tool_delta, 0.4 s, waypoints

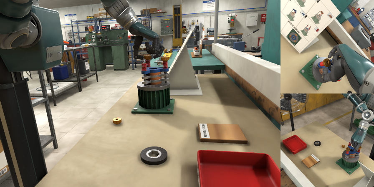R 26 94 755, 0 100 -1, 100 0 8, 22, tips 16 20 107, 17 70 107, 6 44 70, -10 41 62, -22 40 56. Base. Camera 264, -2 28 96, 100 7 0

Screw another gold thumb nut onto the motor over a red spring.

R502501501500500420499t501502500i500500500m500500503r500500503l501499503 B500500500
